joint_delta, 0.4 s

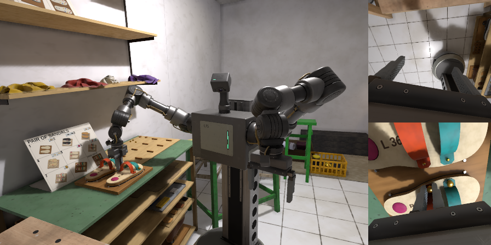R joints -44 138 31 107 -57 24 36, 497 -401 58, 0 0 -100, -94 -33 0, 13. L joints -25 137 29 105 -72 39 134, 456 439 191, 0 0 -100, 0 -100 0, 110. Torso joints 613. Base. Camera 1094 709 568, -70 -68 -22, -69 72 -5

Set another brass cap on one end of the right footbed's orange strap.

R500500500501501498501513 L500500500500500500500500 B500500500
